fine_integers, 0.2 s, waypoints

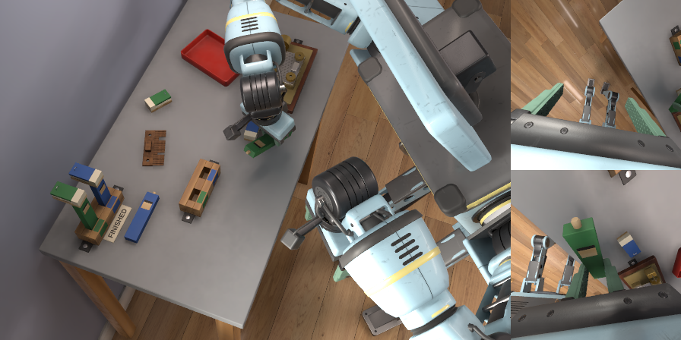R 376 -195 98, -21 -10 -97, 44 -90 0, 28. L 413 128 238, 0 0 -100, 0 -100 0, 110. Base. Camera 670 418 1127, -19 -46 -87, -94 35 2
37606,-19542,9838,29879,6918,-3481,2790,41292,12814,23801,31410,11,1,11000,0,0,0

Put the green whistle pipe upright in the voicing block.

42761,-17213,12838,31325,2161,1402,0,41286,12825,23770,31412,13,-3,11000,-26,22,-2
